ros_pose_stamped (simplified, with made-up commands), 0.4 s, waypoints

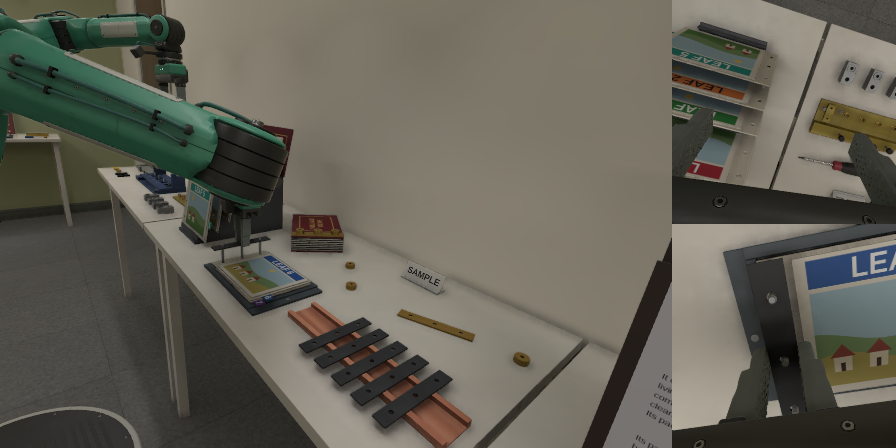R 535 -190 69, 0 0 -100, -11 -99 0, 23. L 543 198 363, 0 0 -100, 0 100 0, 110. Base. Camera 97 -930 395, 69 66 -31, 71 -71 6
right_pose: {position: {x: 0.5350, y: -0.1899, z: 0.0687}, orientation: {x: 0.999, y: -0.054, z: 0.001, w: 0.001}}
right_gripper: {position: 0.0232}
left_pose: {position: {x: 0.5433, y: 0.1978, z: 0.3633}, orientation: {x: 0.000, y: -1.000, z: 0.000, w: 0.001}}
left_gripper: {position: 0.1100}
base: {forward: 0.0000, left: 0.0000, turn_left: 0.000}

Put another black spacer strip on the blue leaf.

right_pose: {position: {x: 0.5350, y: -0.1902, z: 0.0658}, orientation: {x: 0.999, y: -0.053, z: 0.002, w: 0.001}}
right_gripper: {position: 0.0000}
left_pose: {position: {x: 0.5433, y: 0.1978, z: 0.3632}, orientation: {x: 0.000, y: -1.000, z: 0.000, w: 0.000}}
base: {forward: 0.0001, left: 0.0001, turn_left: 0.000}
